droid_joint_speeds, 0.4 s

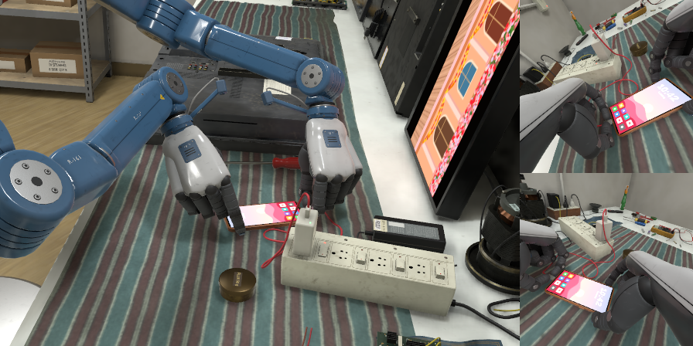R joints 50 26 -81 109 13 -112 150, 676 -84 21, 40 14 -91, 33 -95 0, 47, tips 22 20 176, 21 112 178, 9 64 89, -14 60 79, -31 60 72. L joints 57 13 -61 58 79 -62 -38, 830 -36 5, -11 -3 -99, -35 94 1, 0, tips 22 -52 155, 30 -77 157, 9 -64 89, -14 -61 79, -31 -60 72. Torso joints 404. Camera 733 -1088 699, -1 87 -50, 100 5 6

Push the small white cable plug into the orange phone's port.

[0.00, 0.00, 0.00, 0.00, 0.00, 0.00, 0.00, 0.76, 0.000, 0.000, 0.000, 0.000, 0.000, 0.000, 0.000, 0.000, 0.000, 0.000, 0.000, 0.000, 0.000, 0.000, 0.000, 0.00, 0.00, 0.00, 0.00, 0.00, 0.00, 0.00, 0.97, -0.001, 0.011, 0.000, 0.000, -0.017, 0.000, 0.000, 0.000, 0.003, 0.000, 0.001, 0.004, 0.000, 0.000, 0.000, 0.000]
